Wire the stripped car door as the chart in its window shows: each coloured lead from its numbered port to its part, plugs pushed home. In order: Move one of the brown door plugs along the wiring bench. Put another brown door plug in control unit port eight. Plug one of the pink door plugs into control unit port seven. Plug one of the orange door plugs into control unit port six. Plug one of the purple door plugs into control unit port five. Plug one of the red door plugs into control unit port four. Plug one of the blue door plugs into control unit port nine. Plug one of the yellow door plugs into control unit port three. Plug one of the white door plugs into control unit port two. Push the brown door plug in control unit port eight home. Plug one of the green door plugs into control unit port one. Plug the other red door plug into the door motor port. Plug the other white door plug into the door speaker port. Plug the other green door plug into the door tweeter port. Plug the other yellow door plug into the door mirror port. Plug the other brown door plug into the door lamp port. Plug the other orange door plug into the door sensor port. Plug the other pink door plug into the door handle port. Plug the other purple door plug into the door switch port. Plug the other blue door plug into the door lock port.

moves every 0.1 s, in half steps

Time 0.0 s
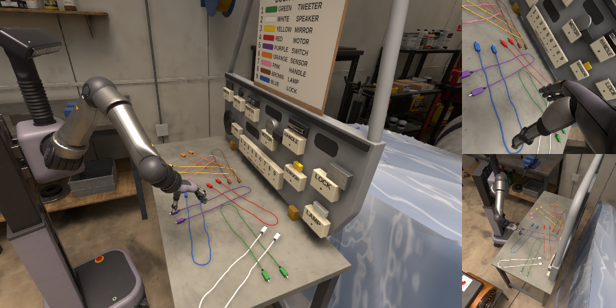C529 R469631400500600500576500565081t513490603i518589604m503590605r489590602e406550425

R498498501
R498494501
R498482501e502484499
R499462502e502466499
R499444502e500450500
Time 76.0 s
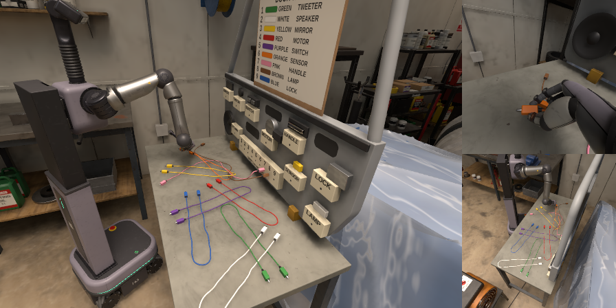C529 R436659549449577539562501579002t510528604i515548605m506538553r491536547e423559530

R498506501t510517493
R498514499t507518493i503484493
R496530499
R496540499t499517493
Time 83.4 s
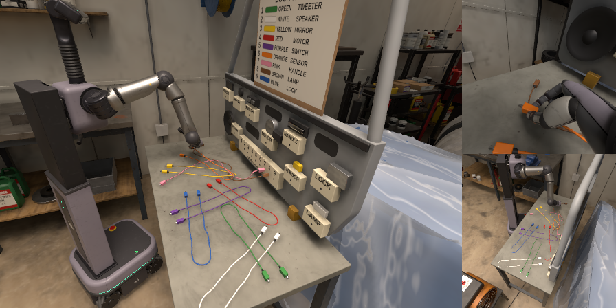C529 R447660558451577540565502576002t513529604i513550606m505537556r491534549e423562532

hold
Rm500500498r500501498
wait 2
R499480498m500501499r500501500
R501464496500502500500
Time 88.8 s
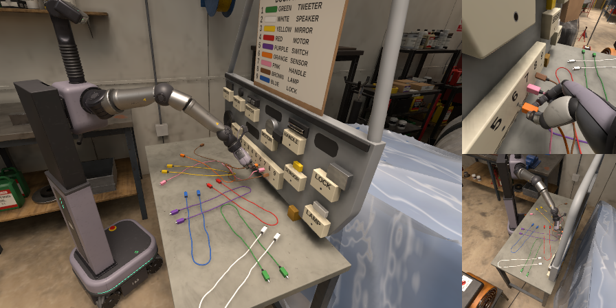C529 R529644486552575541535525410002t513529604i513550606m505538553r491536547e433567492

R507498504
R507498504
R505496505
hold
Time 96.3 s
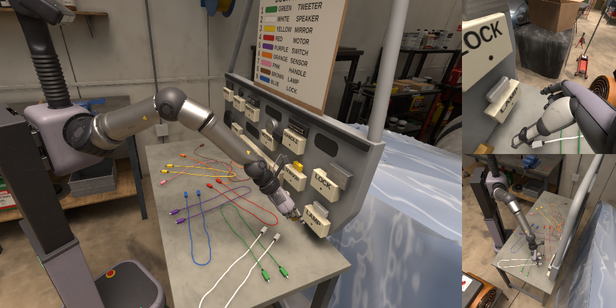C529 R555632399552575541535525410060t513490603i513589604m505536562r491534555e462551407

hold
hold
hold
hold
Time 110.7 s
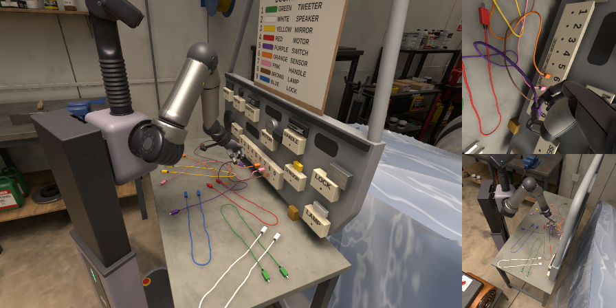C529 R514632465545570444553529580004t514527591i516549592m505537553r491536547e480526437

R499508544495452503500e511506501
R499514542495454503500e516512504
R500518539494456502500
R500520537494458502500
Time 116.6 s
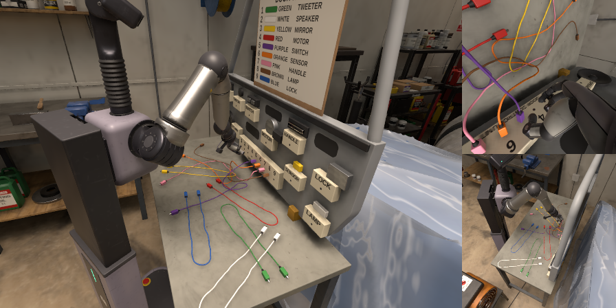C529 R515636495575566498465542584016t515520590i514559592m505536561r491533555e487532439

Rr500500501
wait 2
Rt499500501i499501501
Rt500495507i499507508
Rt500484513i498518513
Rt501476512i499523510
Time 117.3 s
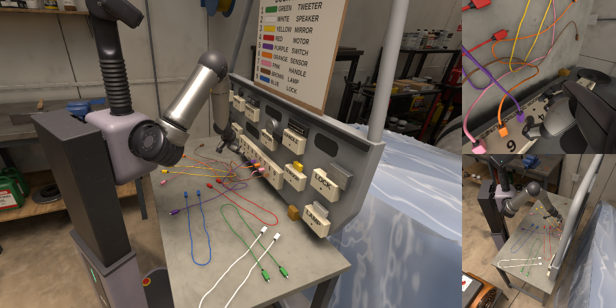C529 R515636494575566498465542584026t515514598i513568601m505536562r491534556e487531439

Rt498476505i500519503
Ri501511499
hold
hold
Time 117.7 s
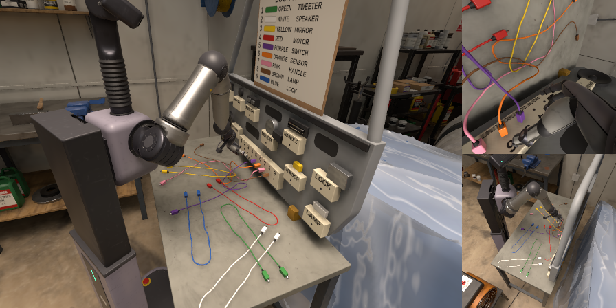C529 R515636494575566498465542584060t513490603i513588604m505536562r491534556e487531439

Ri500501500
Rt500499500
Re518506489
Re547516473
R498498501e573530456
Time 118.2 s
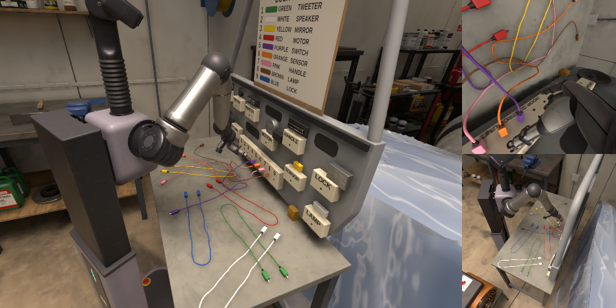C529 R515636495575566498465542584061t512489603i513589604m505536562r491534556e489532438

R498498501e589544445
Re594558440
Re591570439
Re586582440
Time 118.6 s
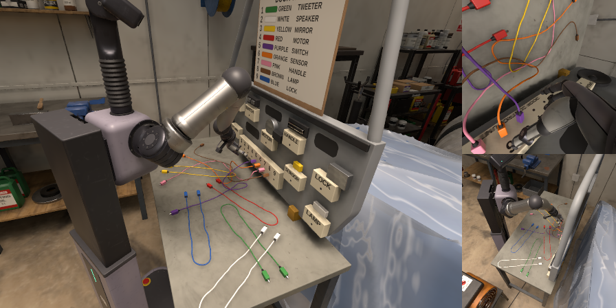C529 R515636495575566498465542584061t512489603i513589604m505536562r491534556e504541428

Re578590442
Re569596447
Re558600452
Re547604459
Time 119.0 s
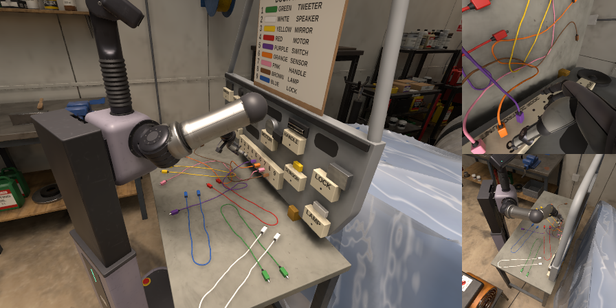C529 R515636495575567498465542584061t512489603i513589604m505536562r491534556e516556419

Re537600461
Re527598470
Re518576475
hold
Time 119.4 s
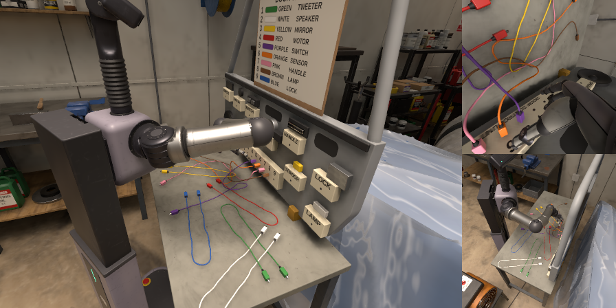C529 R515636494575567497465542584061t512489603i513589604m505536562r491534556e522572414

hold
R498498501
hold
hold
B500502500
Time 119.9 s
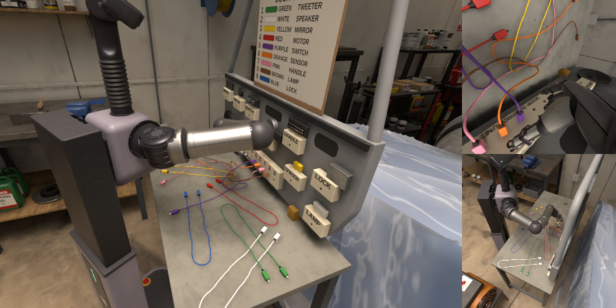C529 R515636494575566498465542584061t512489603i513589604m505536562r491534556e522574413

B499510500
B497521500
B495534500
B493545500
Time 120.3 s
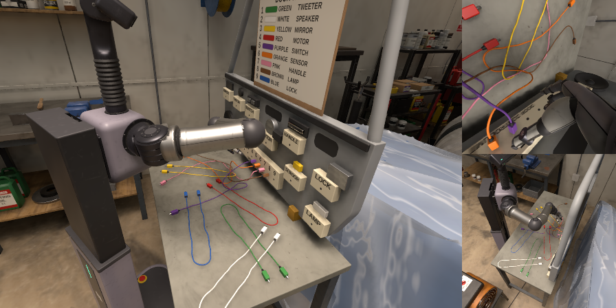C529 R507636500575567498465542584061t512489603i513589604m505536562r491534556e515574417

B492554500
B491560501
B491564501
B490567500
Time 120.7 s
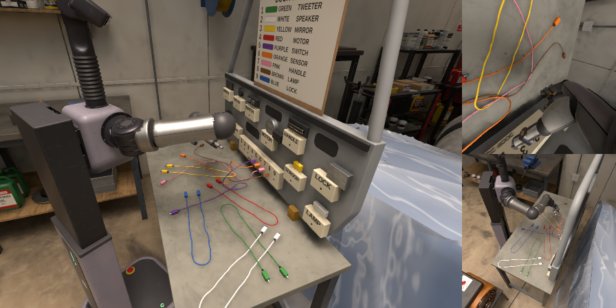C529 R484635513575566498465542584061t512489603i513589604m505536562r491534556e494574430

B490567500
B491565500
B492560501
B492553501
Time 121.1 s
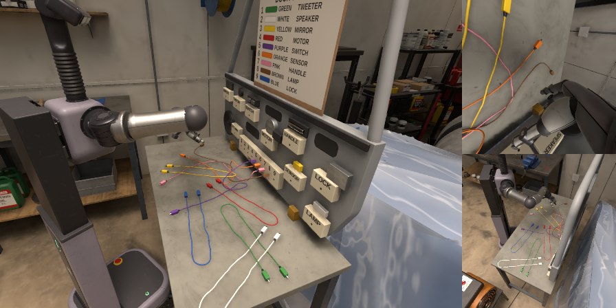C529 R461635527575566498465542584061t512489603i513589604m505536562r491534556e471574443

B493544500
B495534500
B497522500
B499510500
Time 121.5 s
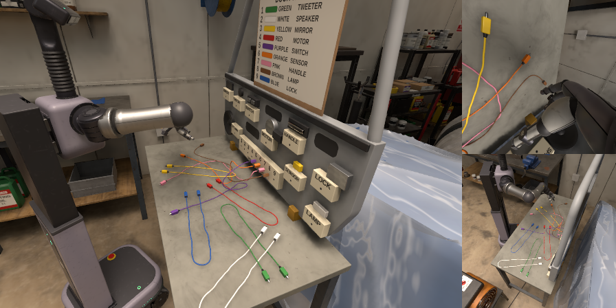C529 R450635533575566498465542584061t512489603i513589604m505536562r491534556e458574451

hold
hold
hold
hold
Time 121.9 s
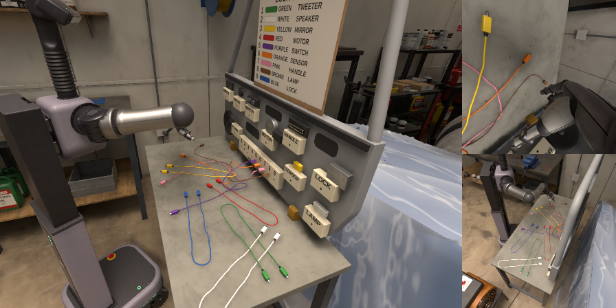C529 R451636533575566498465542584061t512489603i513589604m505536562r491534556e457574451

hold
hold
hold
R506500492500510506500t500503501i500493502
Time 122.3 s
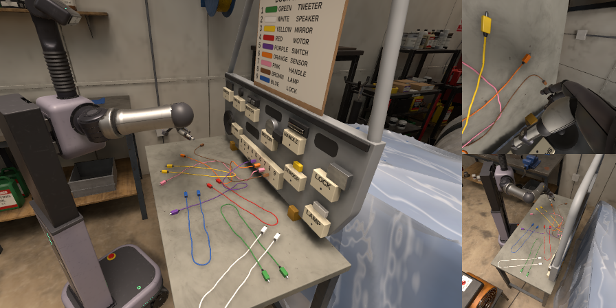C529 R451636533575566498465542584061t512489603i513589604m505536562r491534556e457574451

R514502484500518515500t500512501i500484501
R523504477500528523500i500485501
R530504471501534527500t500513500i500489500
R533506469501536529500t500511500i500488500
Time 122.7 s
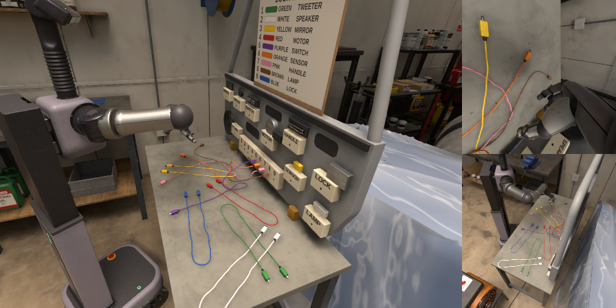C529 R454637528564575487474538589038t513504604i513571605m505536562r491534556e458574448

R533506467501538529500t500513500i500488500
R534506466502538531500t500512500i500490500
R534506466504538530500t500510500i500495500
R534506466506536531500t501507499i501490498r500500499
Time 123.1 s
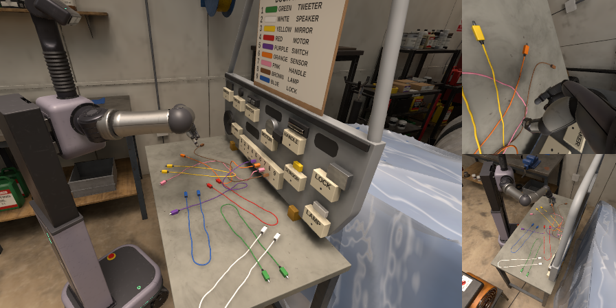C529 R460638522546585476488533594018t513517605i513560605m505536562r491534556e458575441

R534506464506536531500t500499500i500499500r500501500
R535506462506536531500t500505499i500495499
R536506464508536529500t499500501i499504501
R536508464510534528500t500501500
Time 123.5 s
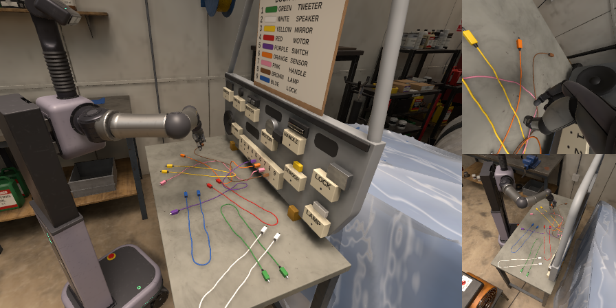C529 R465640516524593472502528596015t513520604i513557605m505536562r491534555e457577434

R536508464512534528500r500499500
R535508462512534530500
R535506462514534529500
R535506462514534529500
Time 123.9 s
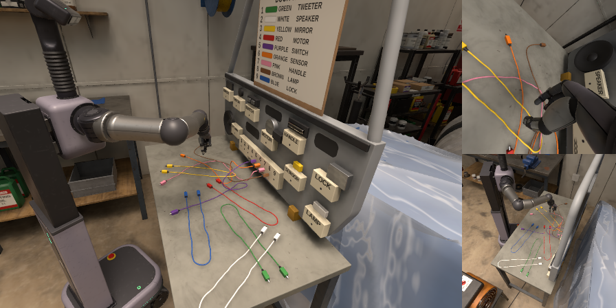C529 R471642510503597477517523596016t513519604i513559606m505536562r491533555e456579426

R535508462515534527500
R535508460515532527500
R535508460517532526500
R535508460519532526500
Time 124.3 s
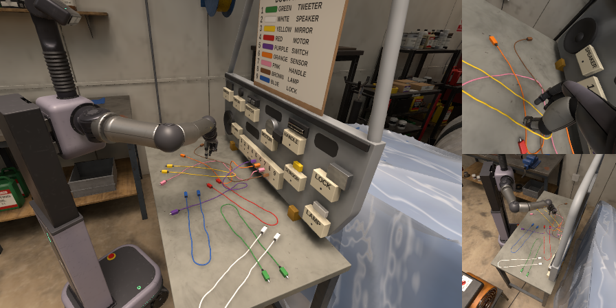C529 R476643503484598487532517593016t513519604i513559606m505536562r491533555e454581419

R533510460521532525500
R533510460521530525500
R532510458521530525500
R532510458523530523500
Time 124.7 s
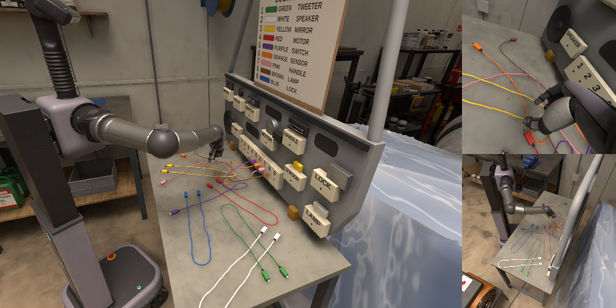C529 R482645497468595504546512588016t513519604i513559606m505536562r491533555e451583412

R532510458522530521500
R532510458524528521500
R532510458526528520500
R533510460526528520500
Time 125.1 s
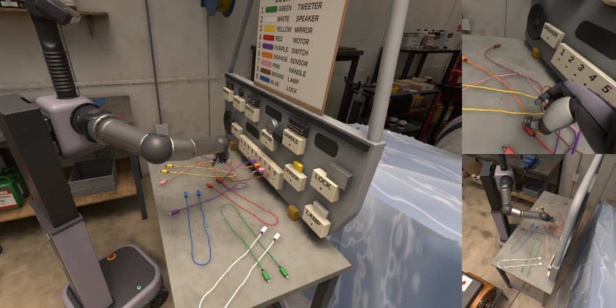C529 R487646491459588523559506581016t513519604i513559606m505536562r491533555e448584407

R533514460526528520500
R535530462527528518500
R536552466527526516500
R528568474519518509500
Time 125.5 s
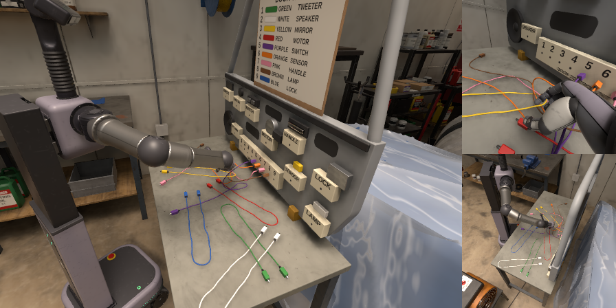C529 R493652485455579542570501571016t513519604i513559606m505536562r491533555e447586404

R517572485510512506500
R505564495
R500550500
R498530501
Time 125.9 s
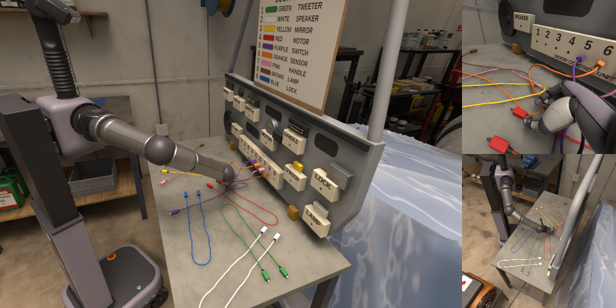C529 R494663484456577546572500569016t513519604i513559606m505536562r491533555e449587409

hold
hold
hold
hold
R492504510498502499500
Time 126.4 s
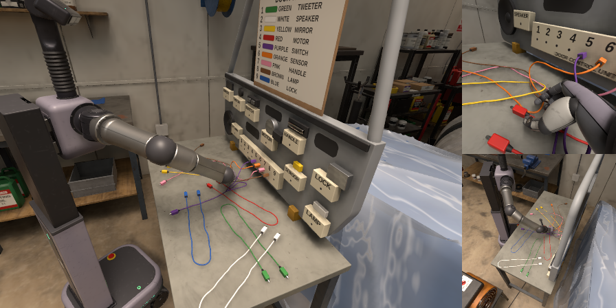C529 R494664484456577546573500569016t513519604i513559606m505536562r491533555e450588410

R486510516493502498500
R479520524491504498500
R479524524491504498500
R482524519
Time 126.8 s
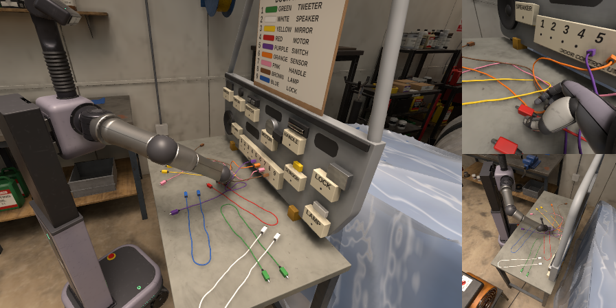C529 R492667487458579544574503567016t513519604i513559606m505536562r491533555e450588411

R489516511
R493508506
hold
hold
hold
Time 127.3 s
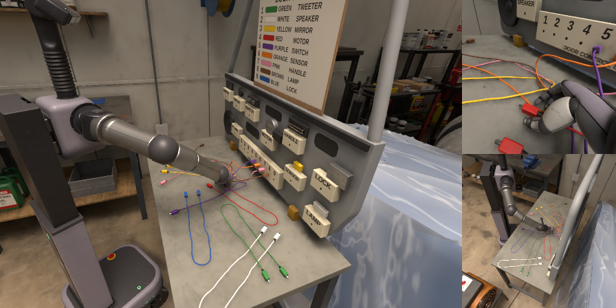C529 R491669488458580543574503567016t513519604i513559606m505536562r491533555e451588412

Rt500504500i500495500
Rt500505500i500494500
Ri500493499
Rt500504500i501493500
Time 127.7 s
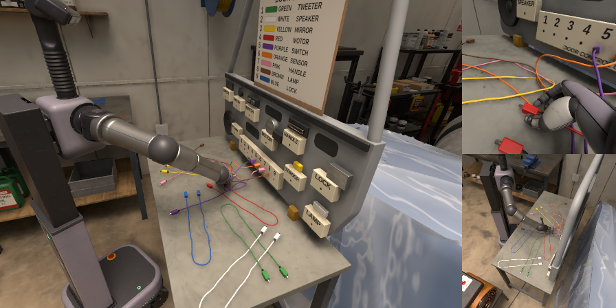C529 R491669488458580543574503567008t513524604i513553605m505536562r491533555e451588412

Rt500503500i501494500
Rt500503500i501495500
Rt500499500i501494500
Rt500503499i501495498
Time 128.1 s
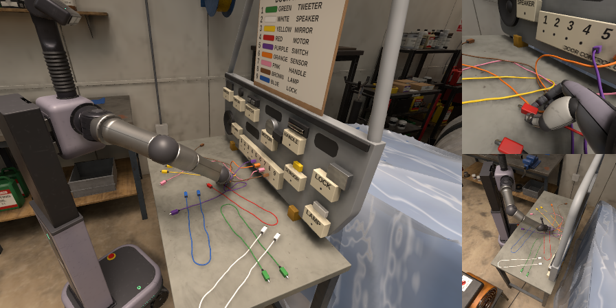C529 R491669488458580543574503567006t513524605i514548606m505536562r491533555e451588412

Rt501512497i502487495m500500499r500501498
Rt502520494i503482492m500500497r500500497
Rt502521493i503481491
R498490501m500500497r500500498
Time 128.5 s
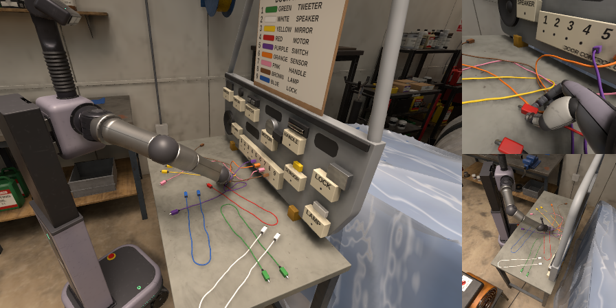C529 R491669488458580543574503567003t513526604i514547605m505536559r491534553e451588412

R498480501m500500497r500500498
R498462501t502520493r500500498
R498450501m500500497r500500498
R498450501
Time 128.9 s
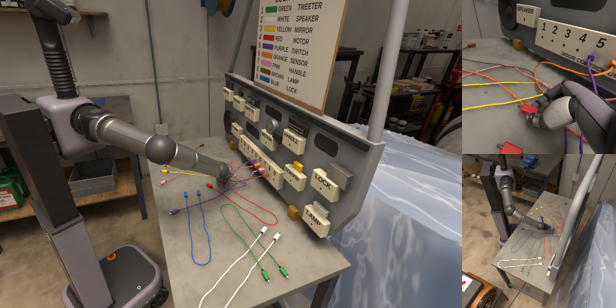C529 R491663488458580543574503567003t512526604i514547605m506537556r491534550e450587410

R498458501m500500498r500501498
hold
Rm500501498r500501498
hold
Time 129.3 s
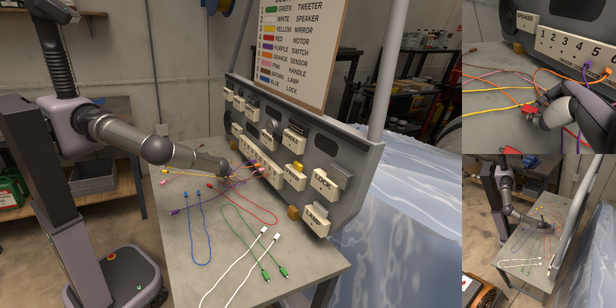C529 R491659488458580543574503567004t512526604i514547605m506537553r491535548e448586407

hold
Rr500501499
hold
R498492501
R499476502
R499460502498504501500
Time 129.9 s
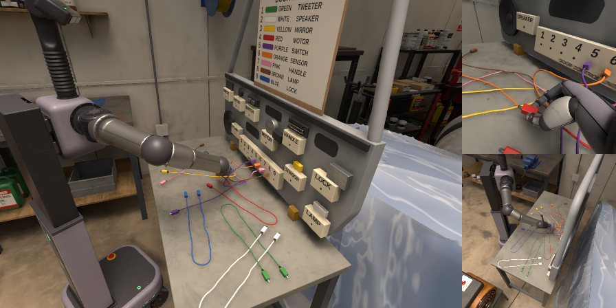C529 R491657488458580543574503567004t512526604i514547605m506538553r491536547e448586407

R499444502498512501500
R501442502499522502500
R503454503499532502500
R503470505497538505500
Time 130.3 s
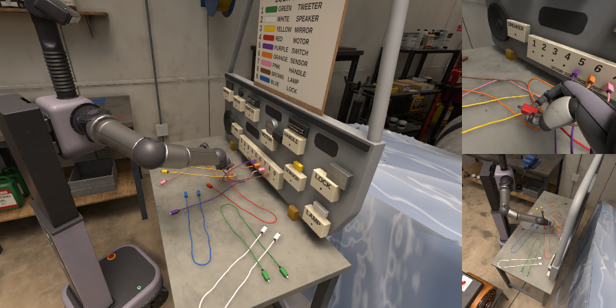C529 R491649488463580547582505557004t512526604i514547605m506538553r491536547e445586402

R504484507497542505500
R504490507497542505500
R503492505499544504500
R503492505499544504500
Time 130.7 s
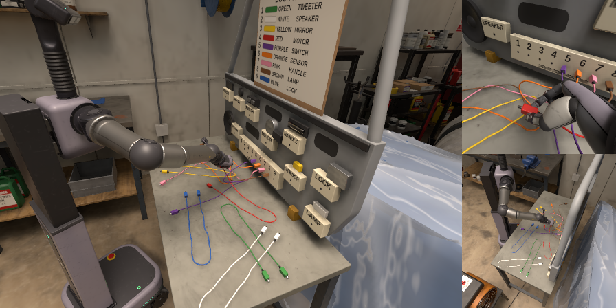C529 R493648489473580554593508535004t512526604i514547605m506538553r491536547e443586399

R502492506499546504500
R502492508499548504500
R500490508501550504500
R500492506501550504500
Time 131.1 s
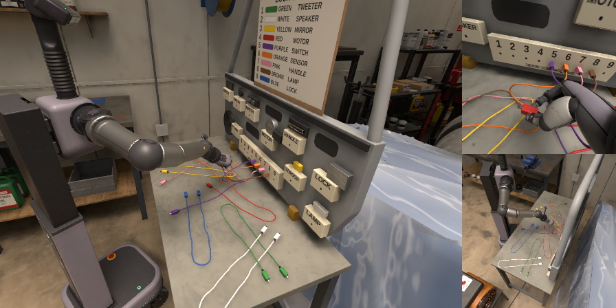C529 R493647490486579559599511509004t512526604i514547605m506538553r491536547e443586399

R497490505501548504500
R497492503501546504500
R495492503501544504500
R495492503501544504500
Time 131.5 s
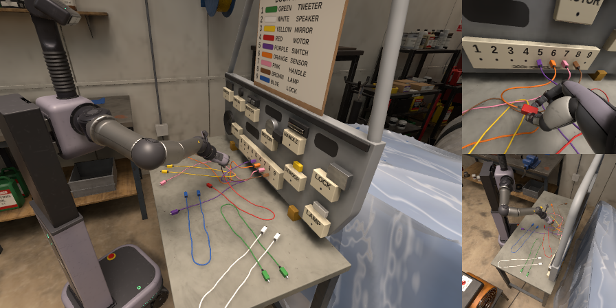C529 R493645491500579562598514483004t512526604i514547605m506538553r491536547e444586400

R495492503502544506500
R495492503502544506500
R495494503502544506500
R495494505501544504500
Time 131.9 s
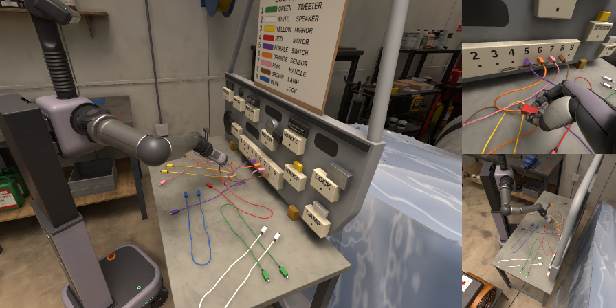C529 R493644491513578561589517459004t512526604i514547605m506538553r491536547e447585404

R498494509503546503500
R505492511503548503500
R516492514503548503500
R525492518503548503500
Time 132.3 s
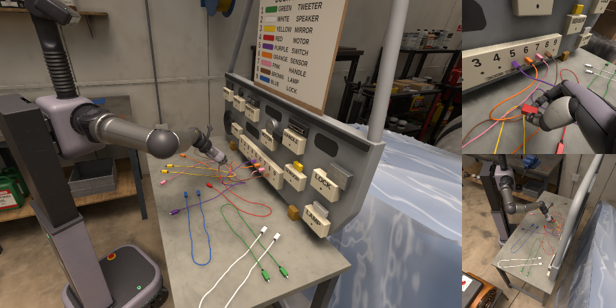C529 R495643493528578557575520436004t512526604i514547605m506538553r491536547e451583412

R533492522503546503500
R535492524503546503500
R538492525505544503500
R540492525505544503500t505520493
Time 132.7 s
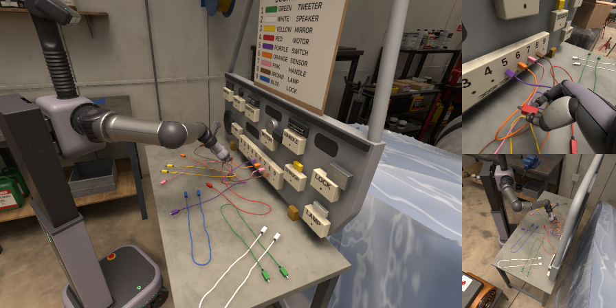C529 R502642496540577549555523420004t512526604i514547605m506538553r491536547e455581423

R540492525505542503500
R542494524504540501500
R546500527502534501500e506550554
R552506526502526501500e504544555
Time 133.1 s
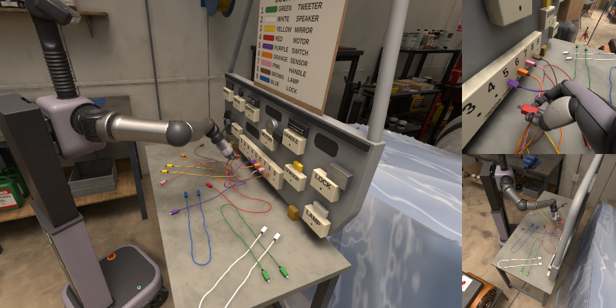C529 R510642500549577541536525410004t513526604i514547605m506538553r491536547e458584434

R555510527502516501500
R552510524502508499500
R541510520
R528506513
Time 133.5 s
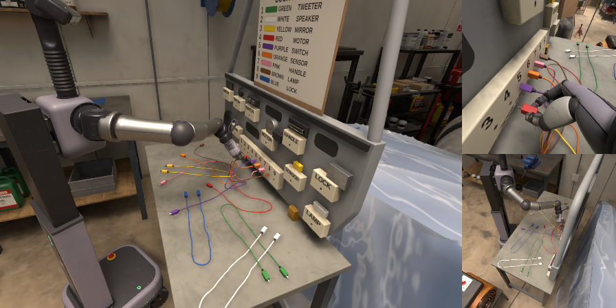C529 R519644504551577539531526409004t513526604i514547605m506538553r491536547e458588443

R514502507
hold
hold
hold
hold
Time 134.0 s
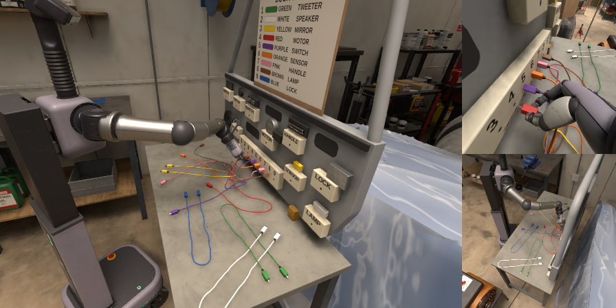C529 R520645504551576539531526409004t513526604i514547605m506538553r491536547e458588444

hold
hold
hold
R501498502500502500500
R505500503498504501500
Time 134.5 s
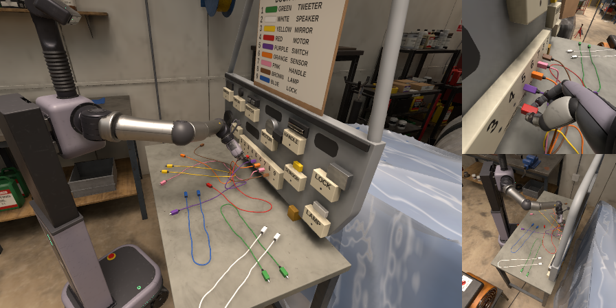C529 R520644505551576539530526408004t513526604i514547605m506538553r491536547e458588444

R507500504
R507498504500504500500
R507498504500502500500
R507498504
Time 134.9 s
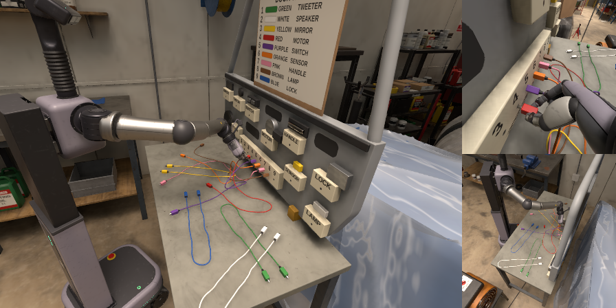C529 R522645505552577538529526408004t513526604i514547605m506538553r491536547e458588447

R505498503
R505498503
hold
hold
hold
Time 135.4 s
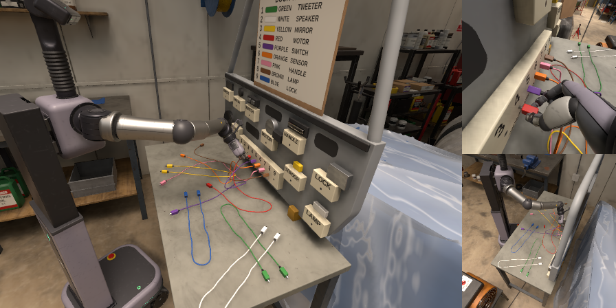C529 R523645505552577538529526408004t512526604i514547605m506538553r491536547e458588448

R506498507t504521492i503480491
R511498510
R514500513
R517500516
